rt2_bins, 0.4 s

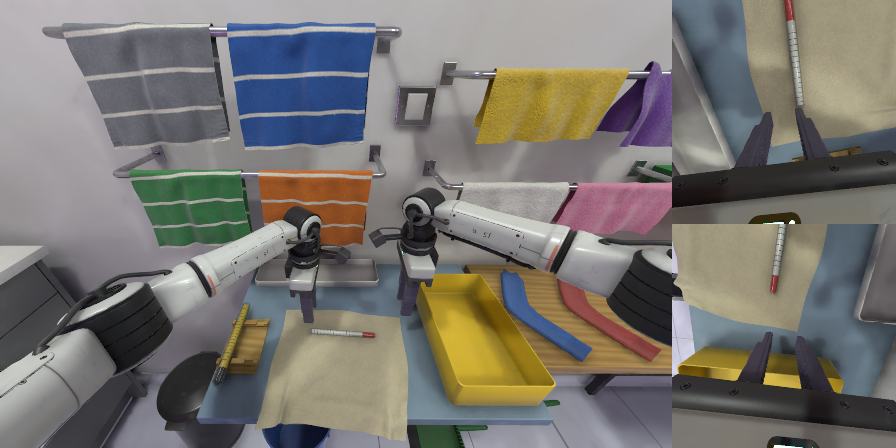R 571 -164 94, 0 0 -100, 100 -4 0, 36. L 584 65 50, 1 -1 -100, -100 8 -1, 36. Base. Head 0 32. Camera 160 0 572, 85 0 -53, 0 -100 0

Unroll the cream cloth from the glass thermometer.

0 132 149 98 128 128 123 183 136 147 121 128 128 128 183 128 128 128 128 128
